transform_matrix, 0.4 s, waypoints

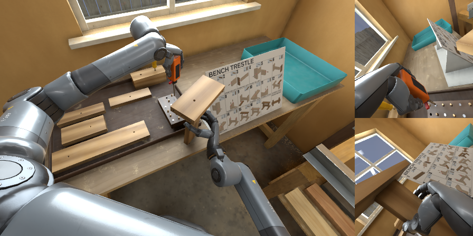R 489 65 1005, 38 93 2, 93 -38 1, 63, tips 17 8 124, 27 87 125, 6 87 125, -16 88 121. L 661 198 1069, 2 -2 -100, -92 39 -2, 35, tips 17 -18 123, 26 -70 125, 6 -71 125, -14 -63 121. Base. Camera 121 22 1499, 57 17 -80, 29 -96 0
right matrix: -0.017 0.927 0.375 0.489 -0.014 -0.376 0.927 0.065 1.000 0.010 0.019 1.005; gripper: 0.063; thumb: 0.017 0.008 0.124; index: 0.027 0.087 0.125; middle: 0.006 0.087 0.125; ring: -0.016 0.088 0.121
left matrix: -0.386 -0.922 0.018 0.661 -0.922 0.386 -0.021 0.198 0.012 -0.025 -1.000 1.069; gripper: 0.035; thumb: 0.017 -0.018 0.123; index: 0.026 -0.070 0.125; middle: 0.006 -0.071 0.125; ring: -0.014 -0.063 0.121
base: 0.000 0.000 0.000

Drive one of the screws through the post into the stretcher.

right matrix: -0.001 0.927 0.376 0.488 -0.008 -0.376 0.927 0.064 1.000 -0.002 0.008 0.999; gripper: 0.048; thumb: 0.022 0.056 0.111; index: 0.028 0.059 0.121; middle: 0.005 0.070 0.122; ring: -0.021 0.081 0.121
left matrix: -0.378 -0.925 0.029 0.668 -0.926 0.378 -0.026 0.200 0.013 -0.037 -0.999 1.055; gripper: 0.021; thumb: 0.022 -0.059 0.109; index: 0.023 -0.040 0.113; middle: 0.006 -0.051 0.116
